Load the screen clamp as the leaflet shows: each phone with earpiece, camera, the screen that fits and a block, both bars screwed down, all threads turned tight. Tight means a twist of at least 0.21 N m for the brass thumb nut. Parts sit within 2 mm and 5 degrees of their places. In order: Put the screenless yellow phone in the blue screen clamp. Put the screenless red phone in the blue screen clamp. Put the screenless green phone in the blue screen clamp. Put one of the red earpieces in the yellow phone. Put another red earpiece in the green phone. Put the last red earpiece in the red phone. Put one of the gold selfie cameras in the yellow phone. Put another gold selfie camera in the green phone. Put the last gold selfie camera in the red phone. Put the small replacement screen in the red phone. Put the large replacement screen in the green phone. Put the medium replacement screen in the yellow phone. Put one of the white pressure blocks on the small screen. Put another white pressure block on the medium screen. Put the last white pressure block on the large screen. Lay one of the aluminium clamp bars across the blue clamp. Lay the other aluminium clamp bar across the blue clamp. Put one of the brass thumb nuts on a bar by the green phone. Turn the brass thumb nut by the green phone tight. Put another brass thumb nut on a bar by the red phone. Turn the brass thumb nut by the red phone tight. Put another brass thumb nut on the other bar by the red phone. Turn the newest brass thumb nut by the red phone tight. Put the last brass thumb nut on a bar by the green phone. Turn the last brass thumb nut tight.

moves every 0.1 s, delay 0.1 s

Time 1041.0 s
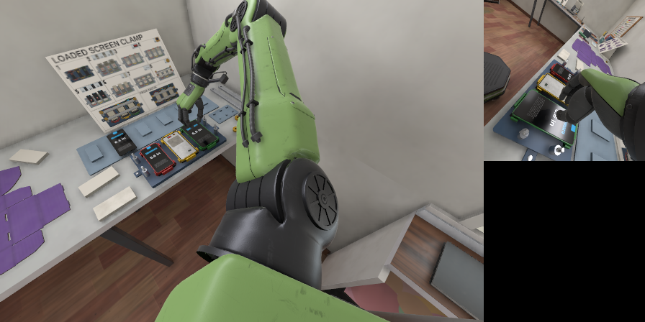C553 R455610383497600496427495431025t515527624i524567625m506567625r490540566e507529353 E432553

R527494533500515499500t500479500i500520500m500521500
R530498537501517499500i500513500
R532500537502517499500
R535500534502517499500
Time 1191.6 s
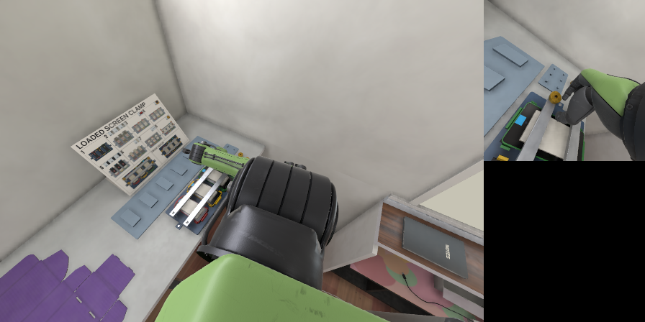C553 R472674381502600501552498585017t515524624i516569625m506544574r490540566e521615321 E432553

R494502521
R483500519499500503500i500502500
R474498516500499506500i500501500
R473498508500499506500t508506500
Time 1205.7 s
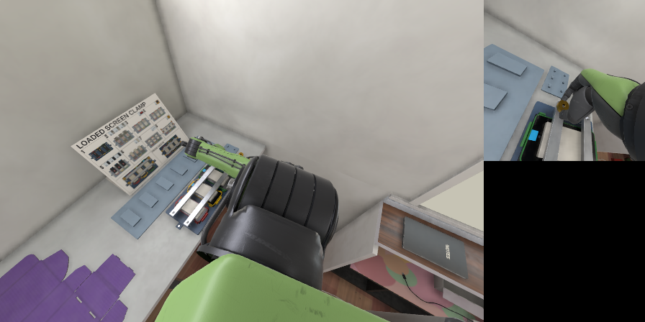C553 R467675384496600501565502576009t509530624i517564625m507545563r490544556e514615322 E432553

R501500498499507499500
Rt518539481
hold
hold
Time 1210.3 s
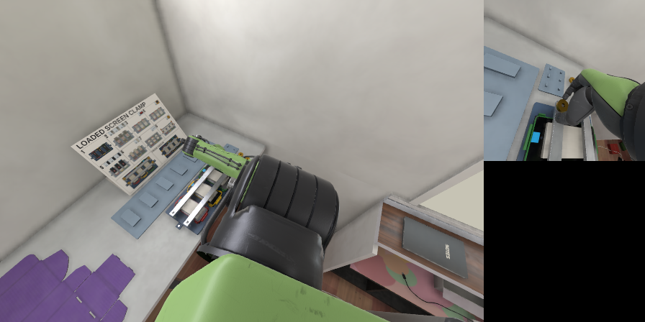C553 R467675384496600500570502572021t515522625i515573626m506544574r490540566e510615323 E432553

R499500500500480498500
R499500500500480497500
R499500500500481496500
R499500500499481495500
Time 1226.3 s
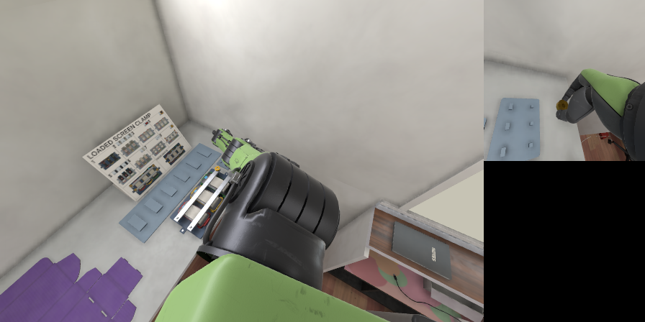C553 R497690405500600500588500548011t515528625i515565625m507545563r490543556e498603334 E432553

R499499500
R493498497500498500500
R486497494500496499500
R480495489500493498500
R476492486500492498500
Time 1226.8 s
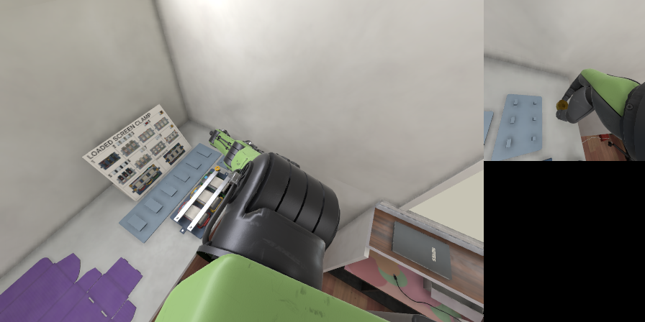C553 R494689404501600500586499551011t515528625i515565625m507545563r490543556e500605332 E432553

R475489483500491499500
R475487481500490499500
R476487478500490500500
R477487475500490500500
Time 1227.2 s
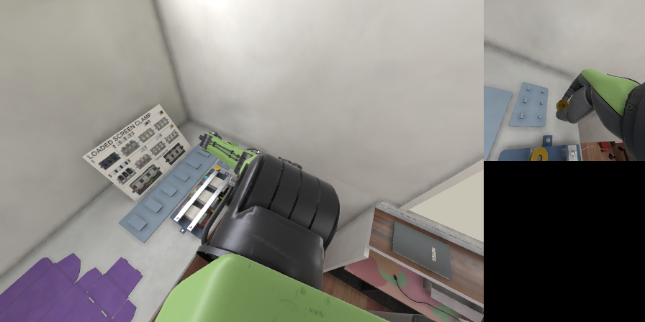C553 R484684397503600500578498562011t515528625i515565625m507545563r490543556e507610328 E432553

R478486471500489501500
R479486469500489501500
R483488472499491502500
R487491477499493502500
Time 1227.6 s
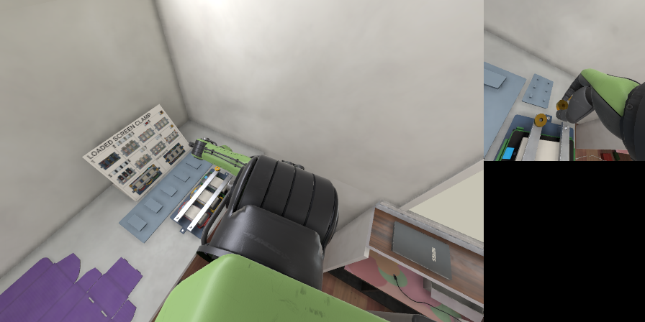C553 R475678385501600501568498573011t515528625i515565625m507545563r490543556e516614323 E432553

R491494484499495501500t499509497i502489497
R494496490
R496498495
hold
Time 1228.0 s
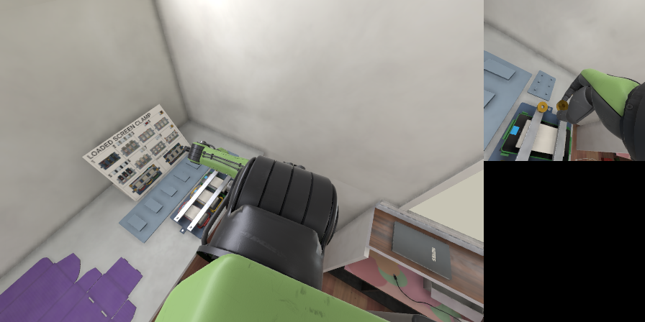C553 R472676379500600500564500577011t514528624i515564625m507545563r490543556e519616321 E432553

hold
hold
hold
Rt502510498i501490498
hold
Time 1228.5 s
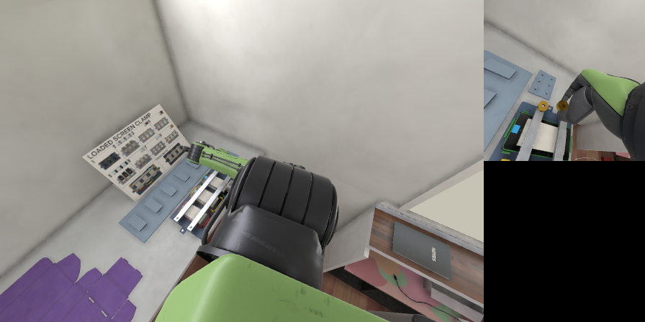C553 R472676379500600500564500577011t514528624i515564625m507545563r490543556e519616320 E432553

R499500500
hold
R500500500500499500500
hold
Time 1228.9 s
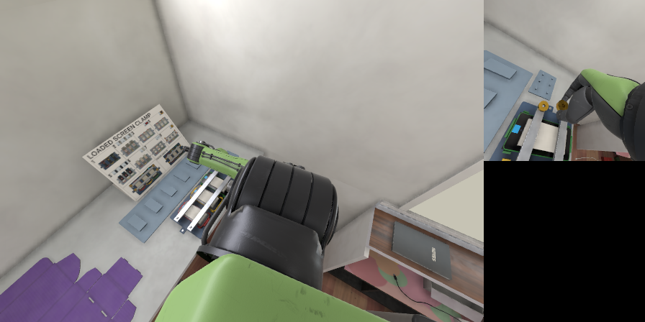C553 R472676379500600500564500577011t515528624i515565626m507545563r490543556e519616320 E432553

hold
hold
B497500506
B492500518
B487500532
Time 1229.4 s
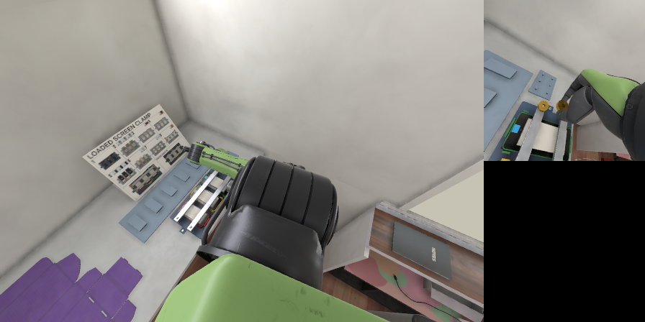C553 R472676379500600500563500578011t515528624i515565626m507545563r490543556e519616320 E432553

R500499498 B482499544
R499499498 B477499555
B472498564
B469498572
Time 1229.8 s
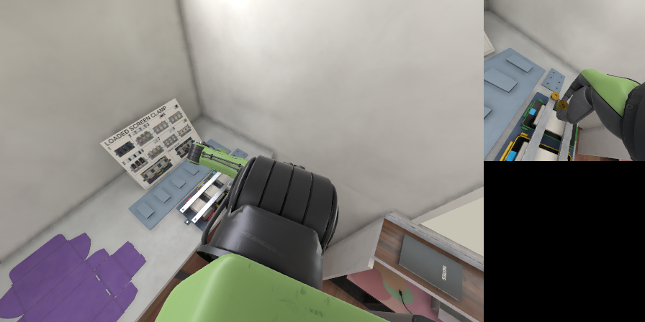C553 R472676379500600500563500578011t515528624i515565626m507545563r490543556e519616320 E432553

R500499500 B467498577
B466498580
B466497582
B466497581
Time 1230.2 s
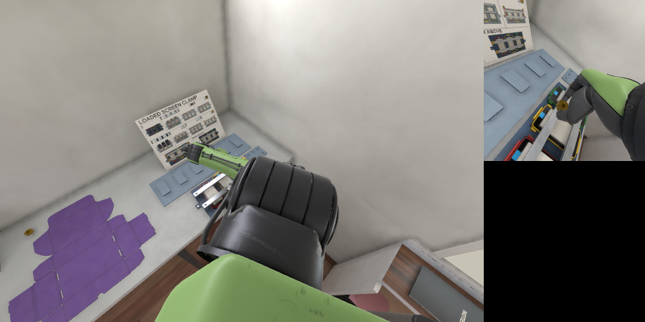C553 R471676379500600500563500578011t515528624i515565626m507545563r490543556e519616321 E432553

B467498575
B470498568
B474498563
B478499554
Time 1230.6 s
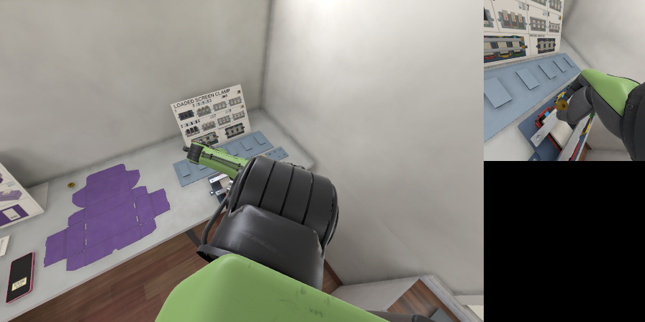C553 R472676379500600500563500578011t515528624i515565626m507545563r490543556e519616321 E432553

B482499541
B487499528
R501500500 B493499516
hold
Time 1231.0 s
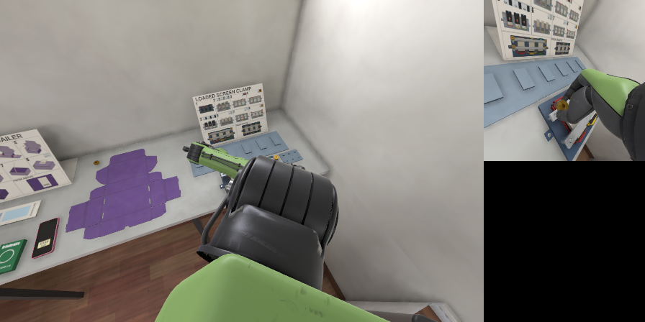C553 R472676379500600500563500578011t515528624i515565626m507545563r490543556e519616321 E432553

hold
hold
hold
hold
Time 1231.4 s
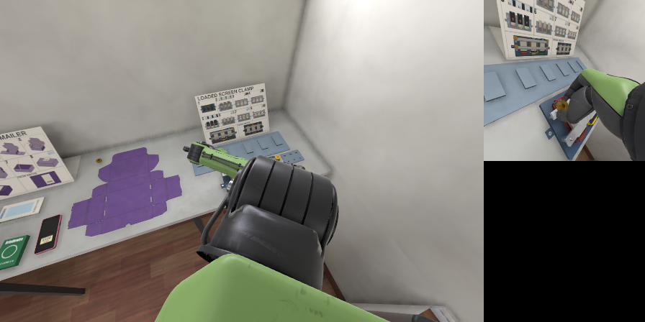C553 R472676379500600500563500578011t515528624i515565626m507545563r490543556e519616320 E432553

hold
R507508499500501500500
R513516498500502500500
R514517498500503500500
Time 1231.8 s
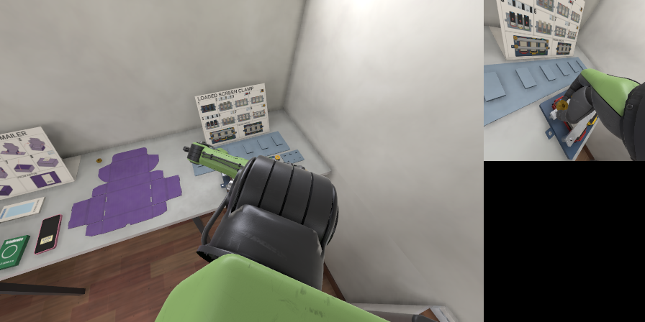C553 R472677379500600500563500577011t515528624i515565626m507545563r490543556e519616320 E432553

R509511499
R504505499
R502502499
hold
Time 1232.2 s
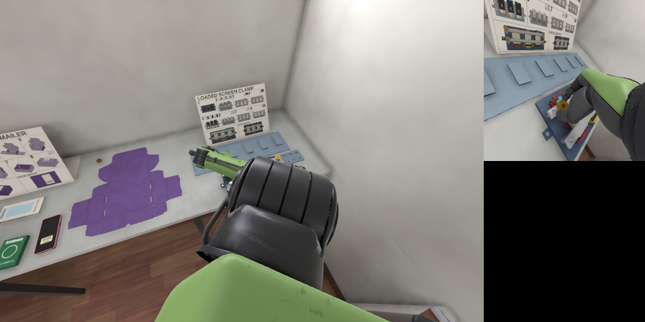C553 R477682378500600500565500576011t515528624i515565626m507545563r490543556e521617319 E432553

hold
hold
Rt500509498i502489496
R499500500
R499504500e500505500
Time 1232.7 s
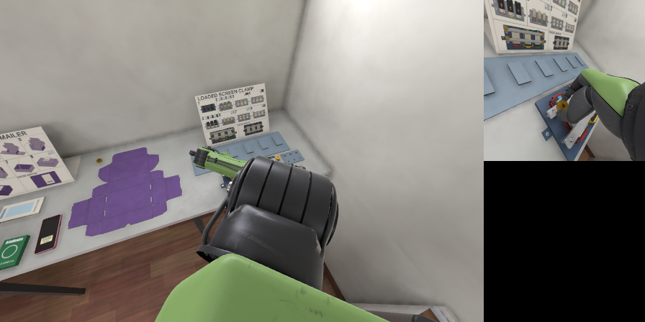C553 R477682378500600500565500576011t515528624i515564625m507545563r490543556e521617319 E432553

R500511500e500512500
R500516500e500516500
R500513500e500514500
hold
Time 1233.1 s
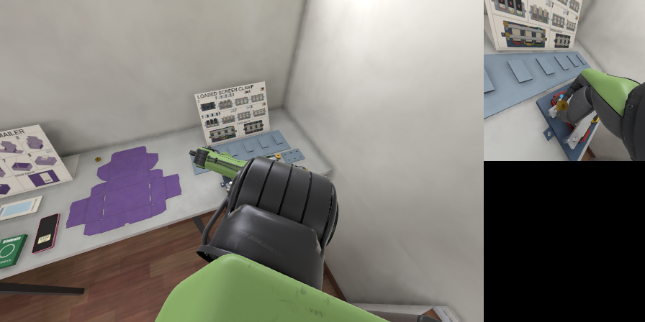C553 R477683378500600500565500576012t515527624i516564625m507545563r490543556e521617319 E432553

hold
hold
hold
hold
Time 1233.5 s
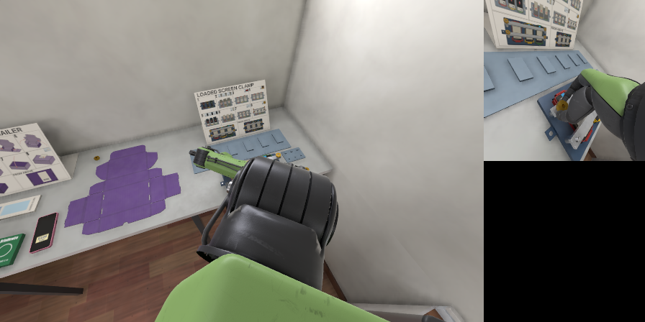C553 R477682378500600500565500576012t515527624i516564625m507545563r490543556e521617319 E432553

hold
hold
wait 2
R500501500
R500502500
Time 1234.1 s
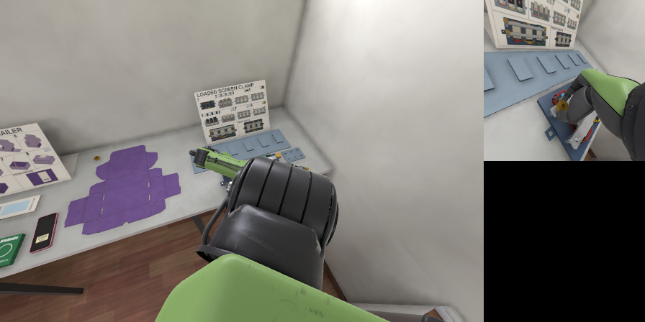C553 R477682378500600500565500576012t515527624i516564625m507545563r490543556e521617319 E432553

R499503500e500504500
R499503499t501510498i501491498e500506500
R500503499e500505500
R500502500e500503500
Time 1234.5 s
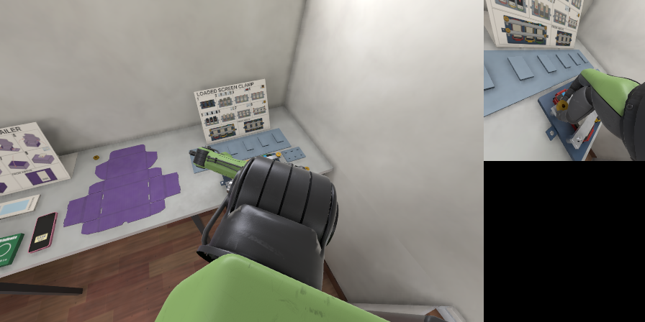C553 R477682378500600500565500576012t515528624i515564625m507545563r490543556e521616319 E432553

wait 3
Rt501505499i501495499
Rt500501500i500499500
Rt500499500i500501500
Rt500497500i500503500
Rt500496500i500504500
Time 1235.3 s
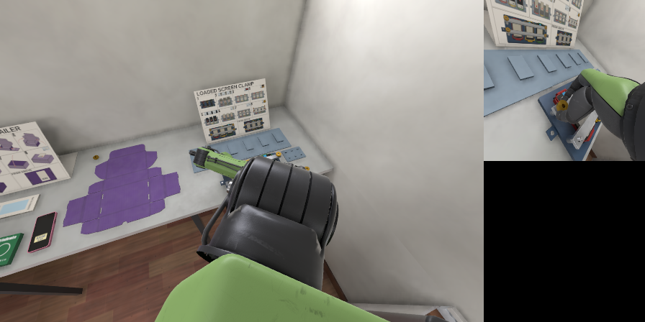C553 R477682378500600500565500576014t515526625i515566626m507545563r490543556e521617319 E432553

hold
Rm500499505r500499504
Rm500498507r500498506
Rm500499507r500498507
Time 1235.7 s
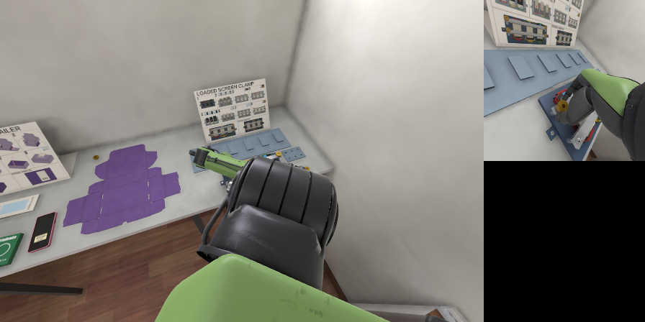C553 R477682378500600500565500576018t515523625i515570626m507544566r490542558e521617319 E432553

Rt500501500m499500506r500499505
Rm500500502r500500504
Rm500500502
Rm500501502
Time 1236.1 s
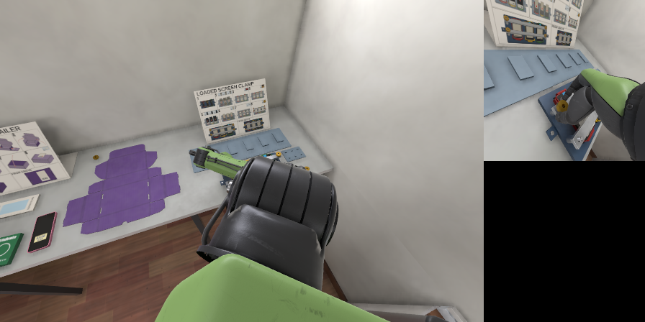C553 R477682378500600500565500576017t515524625i515570626m507543572r490540565e521617319 E432553

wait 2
R507502493501500500500i500499500
R513504488
R516503496502500499500
R511501509502500498500
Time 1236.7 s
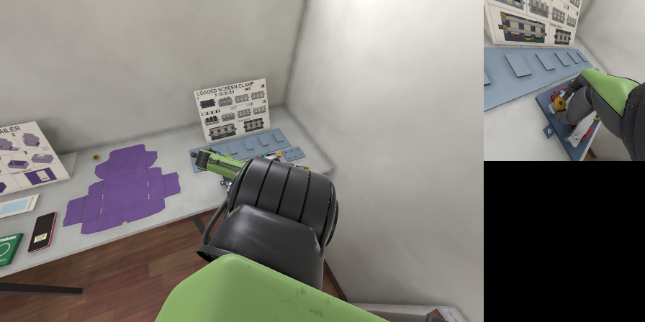C553 R480683376500600501565499576018t515524625i515570626m506544574r490541566e525617318 E432553

R496500520500500499500
R481500523498500501500
R475499518498500503500t505503500
R476499511499500504500t514508500
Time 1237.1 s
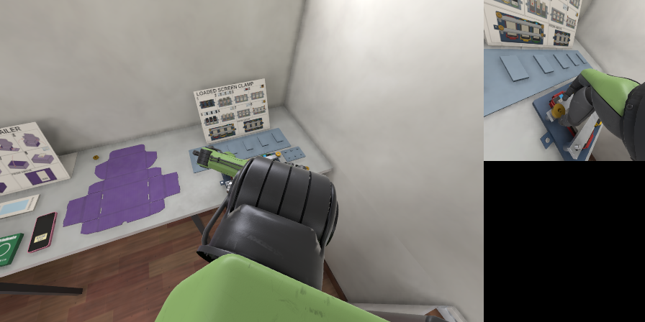C553 R479684381501600500565499576024t503518624i515569626m506544574r490541566e520616320 E432553

R482500497498500503500t511511499
R487500483498500502500t502503500
R498498476t498500500
R510499476500500499500t497498500
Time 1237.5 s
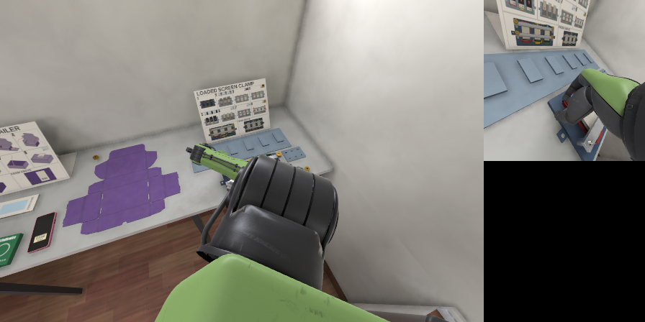C553 R471683380497600498565504576016t518526624i515569626m506544574r490541566e515617319 E432553

R518500480501500498500
R526502482501501496500i499496499
R526501492502501497500i499488498
R520499507503501498500i499489498
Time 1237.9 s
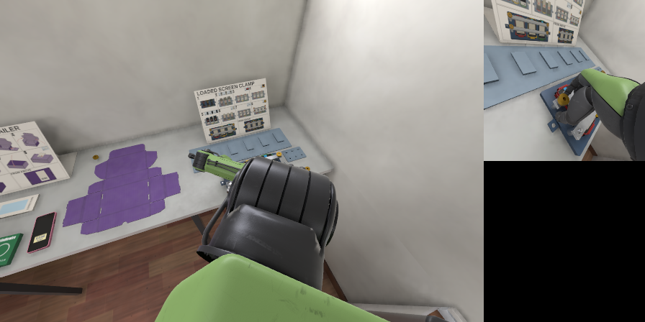C553 R477683372499600499565501576021t515524624i516577626m506544574r490541566e524618316 E432553

R509500517502501498500i499498499
R498502520i499501500
R486501522499500501500
R477499521498500502500
